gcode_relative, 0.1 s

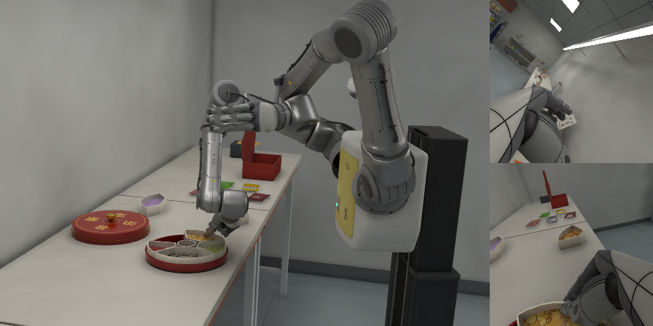R 495 -207 42, 59 -34 -73, -59 -80 -10, 0, tips 18 44 134, 18 56 135, 7 49 68, -11 47 60. L 490 226 478, 99 -2 -13, -4 -99 -14, 104, tips 9 10 133, 25 -112 135, 6 -113 135, -11 -113 131. Base. Camera 487 1536 670, -5 -97 -22, -100 4 4

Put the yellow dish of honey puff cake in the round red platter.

T1 G91 G1 X-0.2 Y0.8 Z-0.9
T1 M100 (thumb) -3.0 -21.0 12.0
T1 M100 (index) -5.0 21.0 14.0
